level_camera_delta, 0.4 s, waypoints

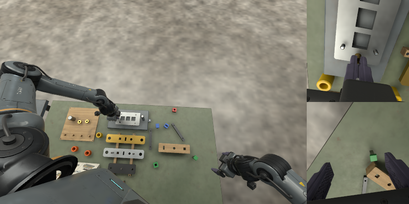R 355 727 -64, 0 100 0, -69 0 -72, 94. L -263 867 221, 0 100 0, -5 0 -100, 5. Base. Camera 939, 0 93 36, 100 0 0

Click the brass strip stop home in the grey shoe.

R500500500501499499500 L500503500500500500516 B500500500
